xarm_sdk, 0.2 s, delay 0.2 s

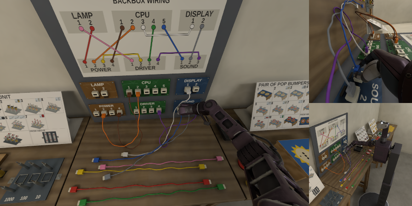R 634 -207 967, 67 5 -74, -3 100 4, 6, tips 14 26 104, 13 52 106, 6 38 53, -8 36 47, -18 35 43. Base. Head -4 43. Camera 132 -9 1525, 73 -6 -68, -8 -100 0
arm.set_servo_cartesian([634.3, -207.0, 967.0, 177.0, 42.4, 180.0])
arm.set_gripper_position(63)
arm.move_thumb(13.8, 26.1, 104.4)
arm.move_index(13.5, 51.9, 105.6)
arm.move_middle(5.6, 37.5, 52.7)
arm.move_ring(-8.2, 35.8, 46.8)
arm.move_little(-18.3, 34.9, 42.9)
base.move(0.0, 0.0, 0.0)
head.move(-4.5, 43.1)

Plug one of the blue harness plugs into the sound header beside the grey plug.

arm.set_servo_cartesian([640.2, -207.8, 969.4, 178.0, 39.4, 181.7])
arm.set_gripper_position(0)
arm.move_thumb(18.7, 64.8, 83.0)
arm.move_index(21.5, 13.8, 81.1)
arm.move_middle(5.6, 37.4, 53.0)
arm.move_ring(-8.2, 35.9, 46.6)
arm.move_little(-18.1, 34.8, 43.4)
